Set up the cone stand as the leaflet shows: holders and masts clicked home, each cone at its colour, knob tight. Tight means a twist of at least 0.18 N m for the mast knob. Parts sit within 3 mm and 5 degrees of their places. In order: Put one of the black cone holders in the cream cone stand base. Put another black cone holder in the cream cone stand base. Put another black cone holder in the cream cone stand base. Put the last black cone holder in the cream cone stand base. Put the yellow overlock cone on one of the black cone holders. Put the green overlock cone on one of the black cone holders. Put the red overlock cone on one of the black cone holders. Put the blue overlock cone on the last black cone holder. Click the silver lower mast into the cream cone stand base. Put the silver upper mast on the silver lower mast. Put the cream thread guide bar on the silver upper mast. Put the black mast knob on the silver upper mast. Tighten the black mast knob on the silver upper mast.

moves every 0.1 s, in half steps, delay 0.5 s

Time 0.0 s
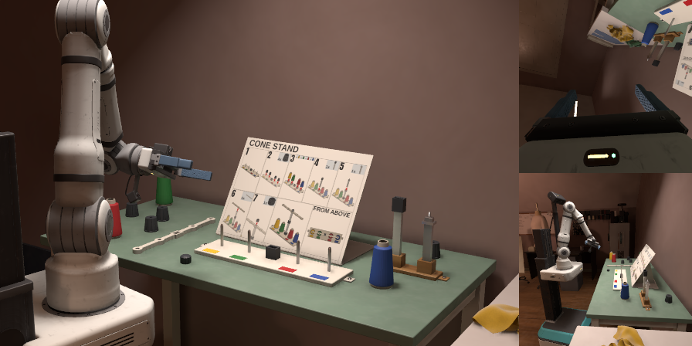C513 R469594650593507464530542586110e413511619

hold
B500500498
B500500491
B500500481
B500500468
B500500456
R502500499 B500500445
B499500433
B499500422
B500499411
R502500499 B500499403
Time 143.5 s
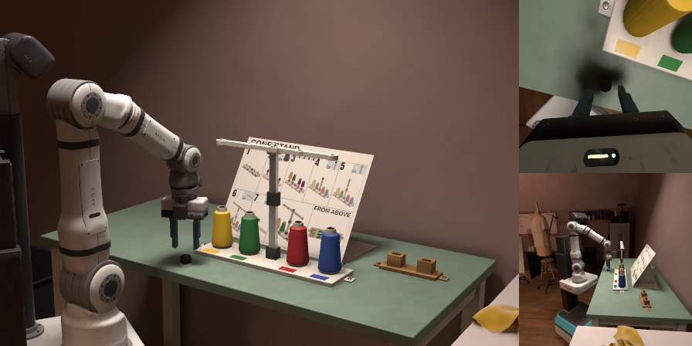C513 R455654694500600500598500478045e406552626

R498522499
hold
hold
R500498500500500500460
R502498501500500500460
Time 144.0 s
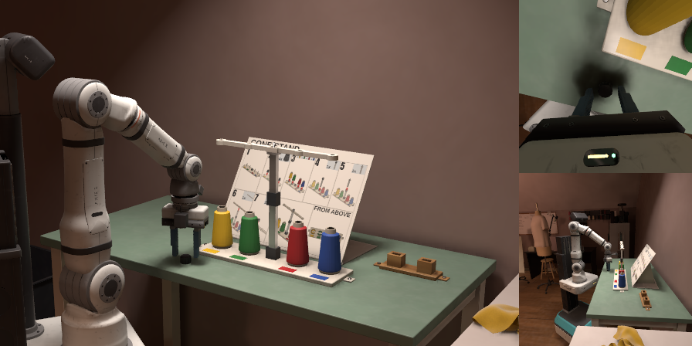C513 R455661694499600499598500478045e408552630

R500500500500500500460
R500500500
R500500500500500500464
hold
hold
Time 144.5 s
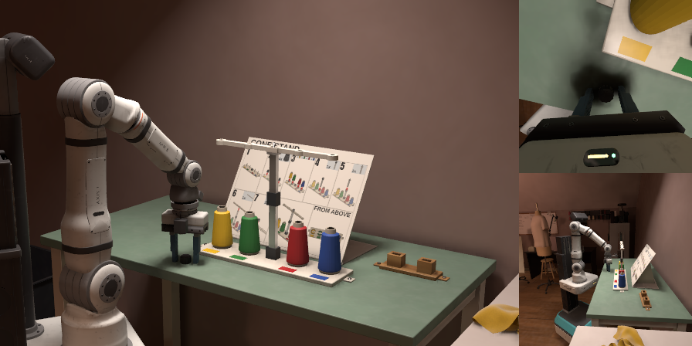C513 R455664694500600499598500478045e409552632

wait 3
R500482500
R503464497500496500500
R510446493500488500500
R518438488500480500500
R520436487500472500500
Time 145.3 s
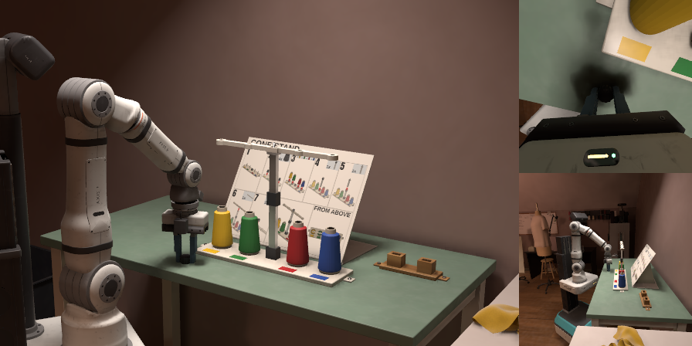C513 R455664694500600499598500478026e410552632

R523438486500466500500
R523442486498464499500
R525444486498462499500
R524444488500462500500
R524444488500462500500
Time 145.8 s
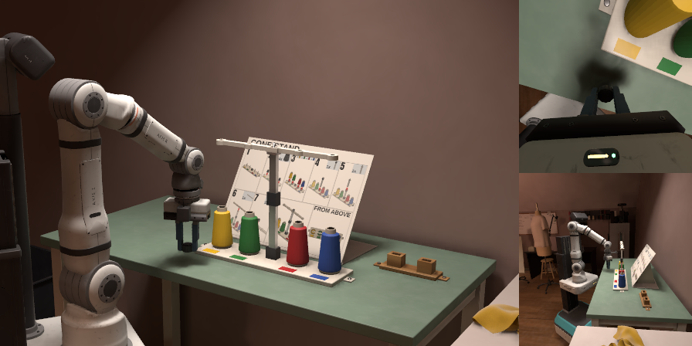C513 R457654693500600500599500486026e406552627

R525444486500462500500
R527444487500464500500
R528444489500464500500
R528446489499462498500
R528446489499462498500
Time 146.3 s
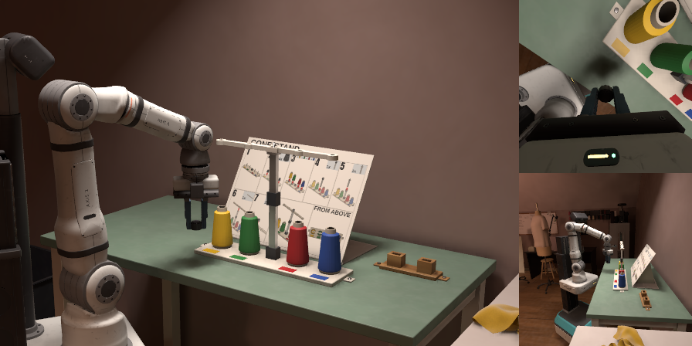C513 R463638689499600499598501519026e402552623

R528446489500462500500
R529446492500462500500
R531446494500464500500
R531446494500464500500
R533446495500462500500
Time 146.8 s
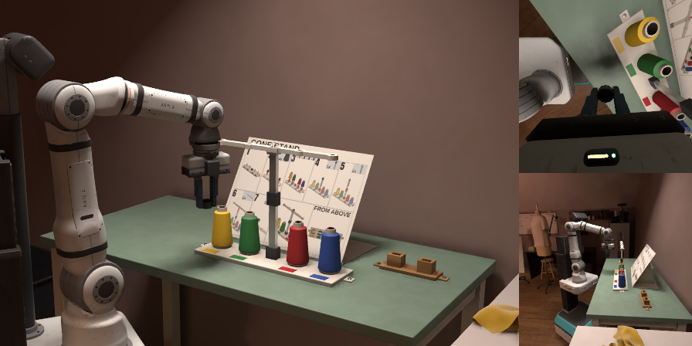C513 R470623686500600499586500551026e401552623

R534446497501462498500
R535448500501462498500
R537450502500462500500
R538450505500462500500
R539452509500464500500
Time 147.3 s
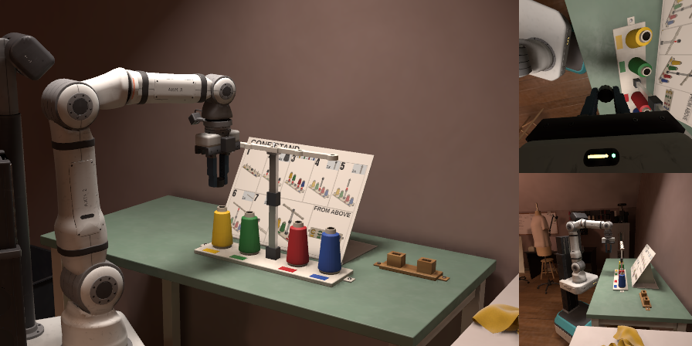C513 R478609683500600500564500577026e403552626

R538454511500464500500
R541456516500462500500
R543458518500462500500
R546462521500462500500
R547466526500464500500
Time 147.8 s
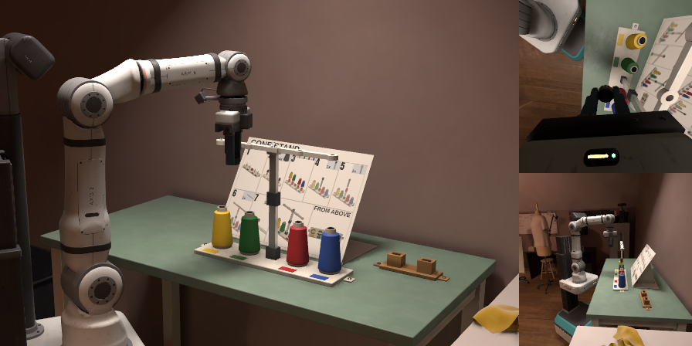C513 R488595683500600500533500594026e410552631

R551470531500468500500
R552478536501474498500
R545498532501484498500
R529516521500492500500
R514516510
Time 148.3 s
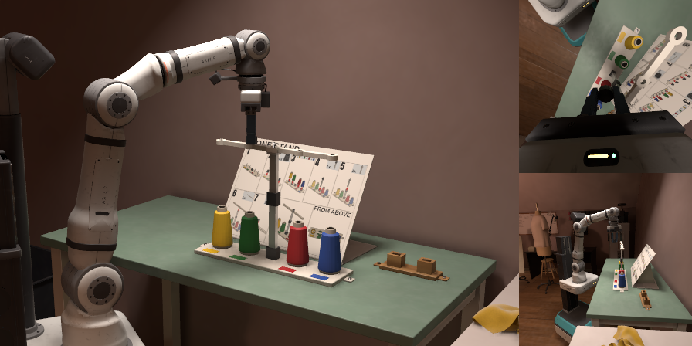C513 R499584687500600500499500600026e423553639

R505506504
R500500500501500498500
hold
hold
R502506501498500501500
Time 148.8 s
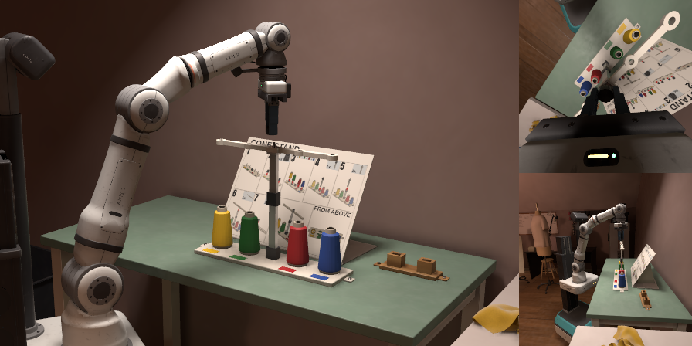C513 R511581694500600500479500598026e437558648

R502514501
R502516501498500501500
R498512499
R500510500
R500510500
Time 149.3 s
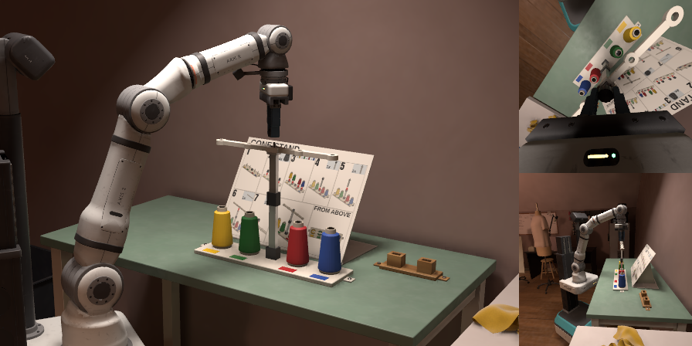C513 R511582695500600500479500598026e437558648

R500510500
R500508500
R500506500
R500506500
hold
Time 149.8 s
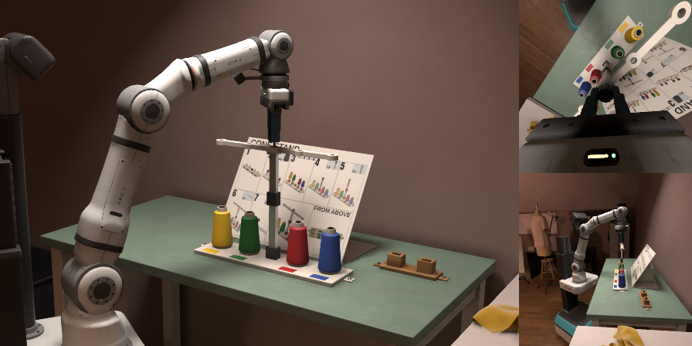C513 R512586695499600499479501598026e437558648

hold
hold
R500502500500544500500
R500502500500590500500
R500502500498610499500
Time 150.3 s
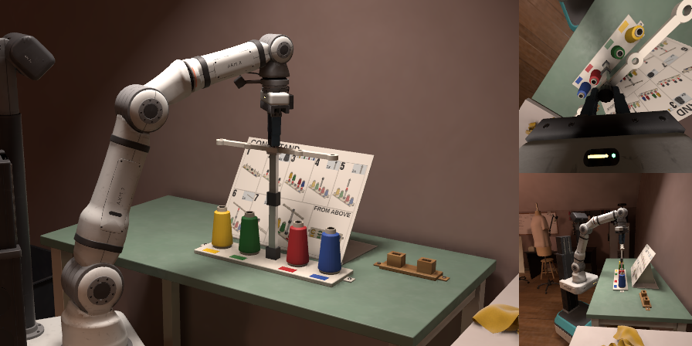C513 R512588695499600499479501598027e436557648

R500502500498610499500
R500502500498610499500
R501502498498612499500
R501502498498612499500
R501502498498612499500
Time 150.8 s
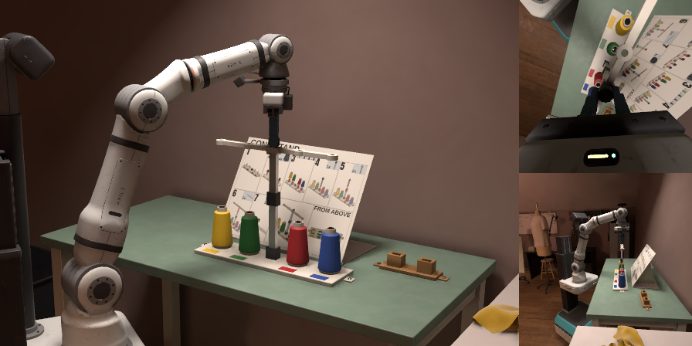C513 R512588695499600499519501598026e436557648

R500502500498610499500
R500502500498610499500
R501502498498612499500
R501502498498612499500
R501502498498610499500
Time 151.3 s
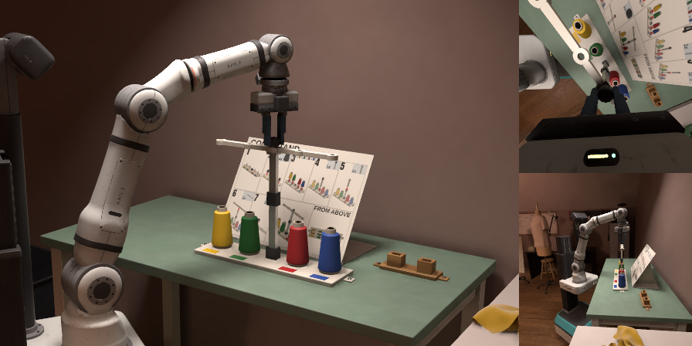C513 R512588695499600499593501537026e436557648

R498502499498610499500
R498502499498612499500
R498502499498612499500
R498502499498610499500
R498502499498610499500
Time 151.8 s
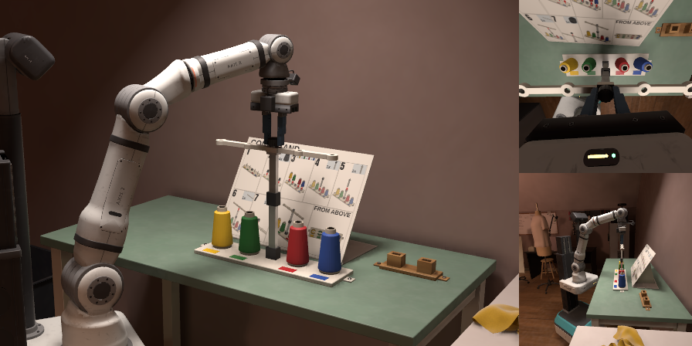C513 R512588695500600499581500441026e436557648

R498502499498610499500
R498502499498612499500
R498504499498612499500
R498504499498610499500
R498504499498610501500
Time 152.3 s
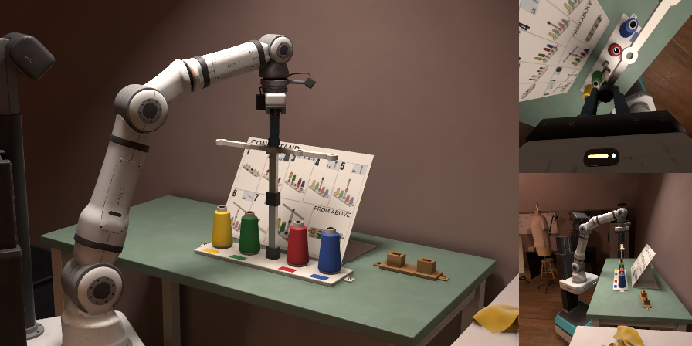C513 R512588695500600500494500400026e436557648

R500504500498610501500
R500504500498612499500
R498504499498612499500
R498504499500610500500
R500504500500602500500
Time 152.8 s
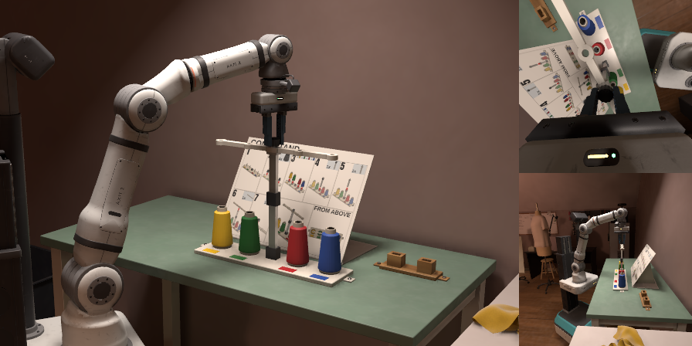C513 R512588695500600499413500451026e435557647

R500504500498566499500
R499504502498526499500
hold
hold
R500504500500500500510
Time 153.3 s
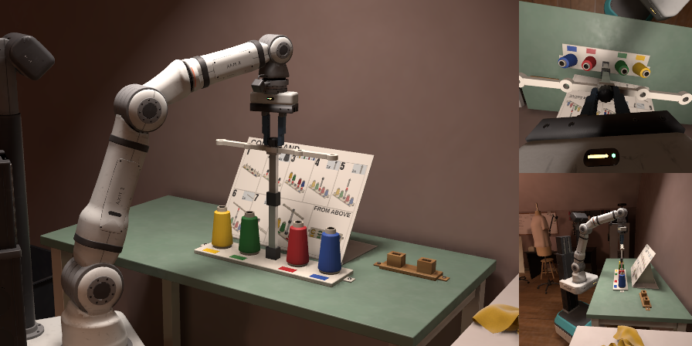C513 R512588695500600499412500547026e435557648

R500504500500500500508
hold
R500500500
R500498500500492500500
R500498500499456502500
R500500500499416502500
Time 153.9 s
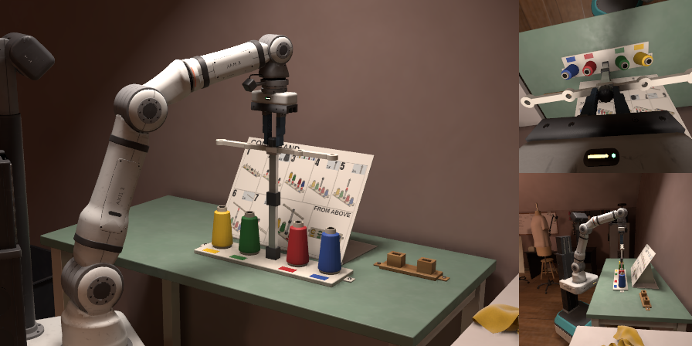C513 R512588695500600499423500564026e435557648

R500500500500394500500
R500498500500390500500
R500498500500390500500
R500500500499390502500
R500500500499390502500
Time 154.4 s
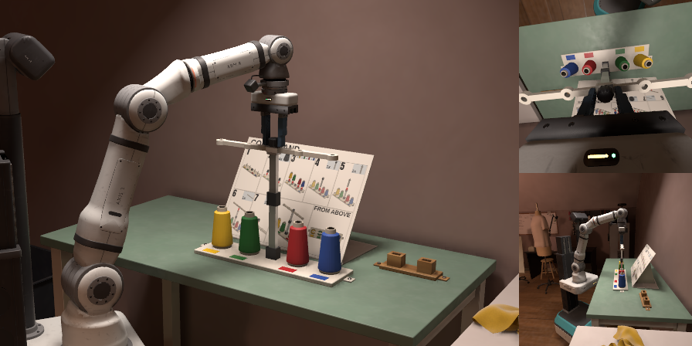C513 R512588695499600499415500553034e436557648

R500500500499390502500
R500500500502390501500
R498500499502390501500
R501498498500390500500
R500500500499390502500
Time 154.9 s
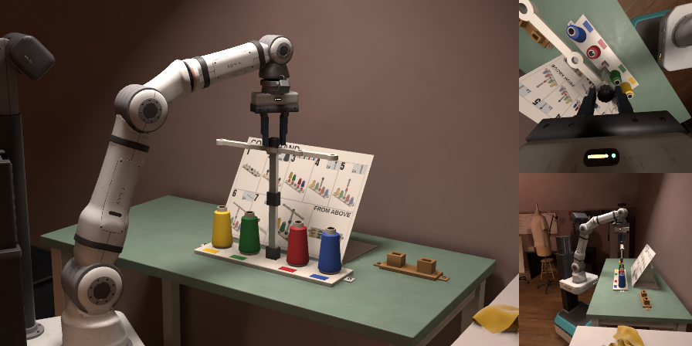C513 R512588695500600498409499459034e436557648

R500500500499390502500
R500500500500390500500
R500498500500390500500
R500498500499390502500
R500500500499390502500
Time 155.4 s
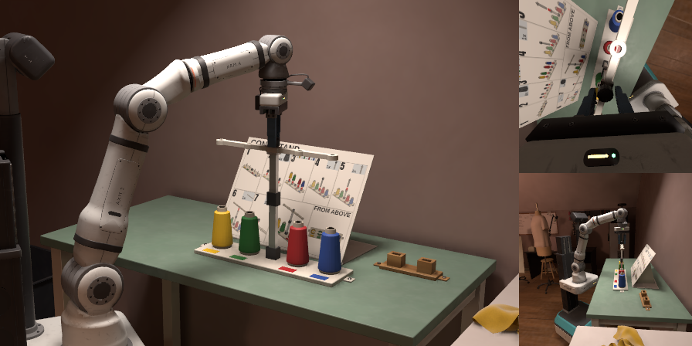C513 R512588695500600499486499401034e435557648

R500500500500390500500
R498500499500390500500
R500500500500388500500
R500500500499388502500
R500498500499390502500
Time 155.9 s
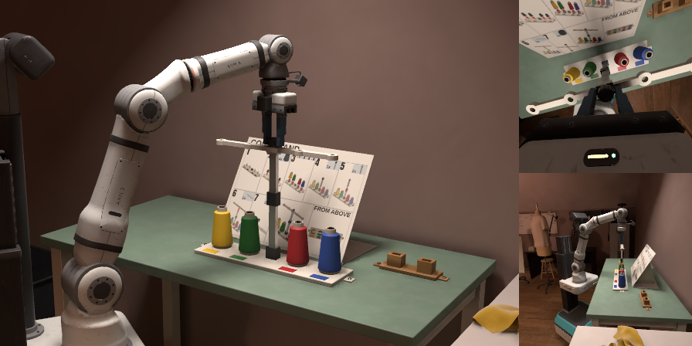C513 R512588695499600499576500435034e436557648

R500498500500390500500
R500500500502390501500
R498500499501390502500
R500500500499390502500
R500500500500390500500
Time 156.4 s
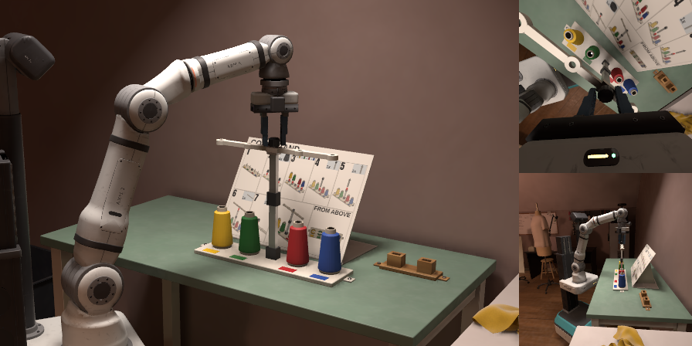C513 R512588695499600499595501530034e436557648

R500498500500398500500
R501498498500434500500
hold
hold
R500500500500500500465
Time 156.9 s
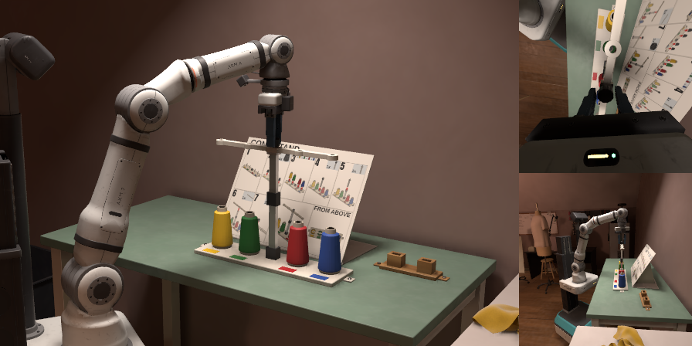C513 R512588695499600499526502597034e436557648

hold
hold
hold
R500500500500508500500
R500500500500546500500
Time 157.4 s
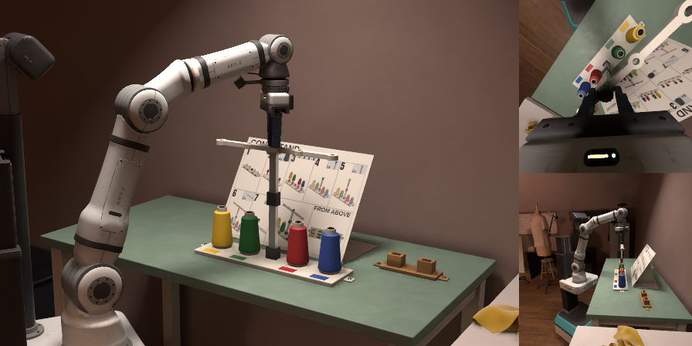C513 R512588695500600498477501597034e436557648

R500500500500586500500
R500500500501606498500
R498500499501610498500
R500500500501610498500
R500500500501610498500
